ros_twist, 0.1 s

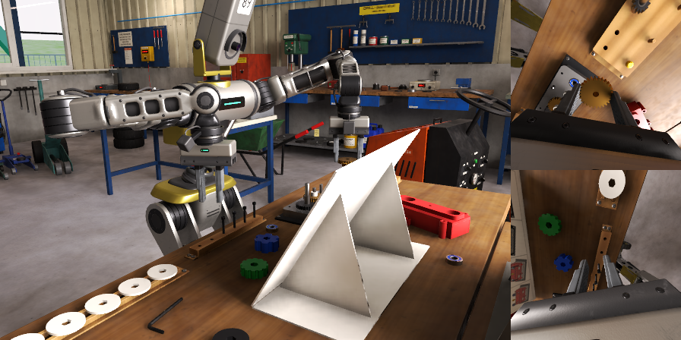R 330 -330 132, 1 0 -100, -89 -45 -1, 28. L 414 162 133, 0 1 -100, 89 45 1, 55. Base. Camera 944 -956 412, -60 76 -25, 79 61 -2

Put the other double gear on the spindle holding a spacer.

right_twist: {linear: {x: 0.000, y: 0.000, z: 0.000}, angular: {x: 0.00, y: 0.00, z: 0.00}}
right_gripper: {position: 0.028}
left_twist: {linear: {x: -0.059, y: -0.213, z: 0.042}, angular: {x: -0.06, y: 0.04, z: 0.07}}
left_gripper: {position: 0.044}
cmd_vel: {linear: {x: 0.000, y: 0.000}, angular: {z: 0.00}}
